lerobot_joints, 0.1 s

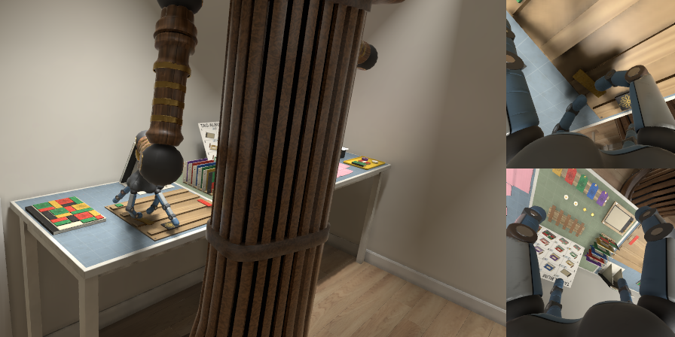R joints 78 77 -90 123 79 -97 -45, 534 -402 1246, 0 0 -100, 0 100 0, 195, tips 0 -110 179, 109 0 179, 0 109 179, -109 0 179. L joints -28 -26 14 114 6 -89 133, 346 220 837, 0 1 -100, 47 -88 0, 29, tips 0 24 163, 146 0 157, 0 -24 163, -146 0 157. Torso joints 610. Base. Camera -937 681 1470, 77 -56 -29, -56 -82 11
{"right_j1.pos": 78.1, "right_j2.pos": 77.3, "right_j3.pos": -90.1, "right_j4.pos": 123.3, "right_j5.pos": 79.3, "right_j6.pos": -96.9, "right_j7.pos": -45.4, "right_grip.pos": 100, "right_thumb_x.pos": 0.0, "right_thumb_y.pos": -109.6, "right_thumb_z.pos": 178.9, "right_index_x.pos": 109.4, "right_index_y.pos": 0.0, "right_index_z.pos": 179.0, "right_middle_x.pos": 0.0, "right_middle_y.pos": 109.4, "right_middle_z.pos": 179.0, "right_ring_x.pos": -109.4, "right_ring_y.pos": 0.0, "right_ring_z.pos": 179.0, "left_j1.pos": -28.3, "left_j2.pos": -25.9, "left_j3.pos": 14.1, "left_j4.pos": 114.3, "left_j5.pos": 5.8, "left_j6.pos": -89.0, "left_j7.pos": 133.4, "left_grip.pos": 15, "left_thumb_x.pos": 0.0, "left_thumb_y.pos": 24.2, "left_thumb_z.pos": 162.5, "left_index_x.pos": 146.2, "left_index_y.pos": 0.0, "left_index_z.pos": 157.3, "left_middle_x.pos": -0.4, "left_middle_y.pos": -24.4, "left_middle_z.pos": 162.5, "left_ring_x.pos": -146.4, "left_ring_y.pos": 0.0, "left_ring_z.pos": 157.3, "t1.pos": 609.7, "forward.pos": 0.0, "left.pos": 0.0, "turn_left.pos": 0.0}

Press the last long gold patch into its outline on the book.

{"right_j1.pos": 78.1, "right_j2.pos": 77.3, "right_j3.pos": -90.1, "right_j4.pos": 123.3, "right_j5.pos": 79.3, "right_j6.pos": -96.9, "right_j7.pos": -45.4, "right_grip.pos": 100, "right_thumb_x.pos": 0.0, "right_thumb_y.pos": -109.6, "right_thumb_z.pos": 178.9, "right_index_x.pos": 109.4, "right_index_y.pos": 0.0, "right_index_z.pos": 179.0, "right_middle_x.pos": 0.0, "right_middle_y.pos": 109.4, "right_middle_z.pos": 179.0, "right_ring_x.pos": -109.4, "right_ring_y.pos": 0.0, "right_ring_z.pos": 179.0, "left_j1.pos": -28.3, "left_j2.pos": -25.8, "left_j3.pos": 14.3, "left_j4.pos": 114.3, "left_j5.pos": 6.1, "left_j6.pos": -89.0, "left_j7.pos": 133.0, "left_grip.pos": 15, "left_thumb_x.pos": 0.0, "left_thumb_y.pos": 24.4, "left_thumb_z.pos": 162.6, "left_index_x.pos": 145.7, "left_index_y.pos": 0.0, "left_index_z.pos": 157.6, "left_middle_x.pos": -0.4, "left_middle_y.pos": -24.5, "left_middle_z.pos": 162.5, "left_ring_x.pos": -146.4, "left_ring_y.pos": 0.0, "left_ring_z.pos": 157.4, "t1.pos": 609.8, "forward.pos": 0.1, "left.pos": -0.1, "turn_left.pos": 0.0}
